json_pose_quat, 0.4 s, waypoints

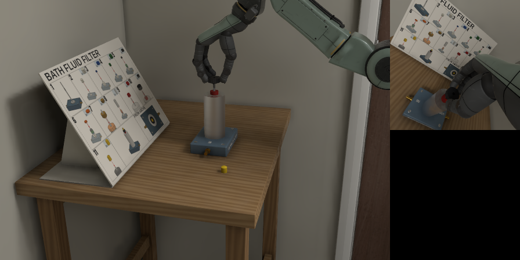R 658 37 197, 0 0 -100, 100 6 0, 25, tips 19 34 148, 28 80 150, 5 77 149, -16 74 145. Base. Camera 223 1148 522, 38 -85 -37, -92 -40 -2
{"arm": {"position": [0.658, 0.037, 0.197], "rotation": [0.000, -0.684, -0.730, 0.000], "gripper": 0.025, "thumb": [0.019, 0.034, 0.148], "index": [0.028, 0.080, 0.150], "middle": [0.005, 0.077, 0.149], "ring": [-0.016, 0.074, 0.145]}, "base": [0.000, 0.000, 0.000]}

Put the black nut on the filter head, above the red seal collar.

{"arm": {"position": [0.658, 0.037, 0.180], "thumb": [0.019, 0.033, 0.148], "index": [0.028, 0.081, 0.150], "middle": [0.005, 0.078, 0.149]}}
